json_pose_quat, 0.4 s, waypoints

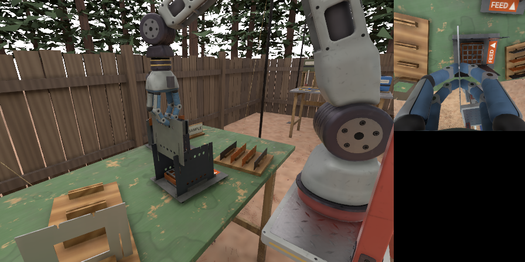R 736 169 252, 1 -1 -100, -14 -99 1, 0, tips 18 -5 145, 18 6 146, -18 6 145, -18 -5 145. Camera 274 558 414, 62 -72 -32, -76 -65 -2
{"arm": {"position": [0.736, 0.169, 0.252], "rotation": [0.006, 0.998, -0.070, 0.003], "gripper": 0.000, "thumb": [0.018, -0.005, 0.145], "index": [0.018, 0.006, 0.146], "middle": [-0.018, 0.006, 0.145], "ring": [-0.018, -0.005, 0.145]}}

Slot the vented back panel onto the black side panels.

{"arm": {"position": [0.734, 0.170, 0.194], "thumb": [0.018, 0.019, 0.130], "index": [0.018, -0.030, 0.120], "middle": [-0.018, -0.028, 0.122], "ring": [-0.018, 0.029, 0.120]}}
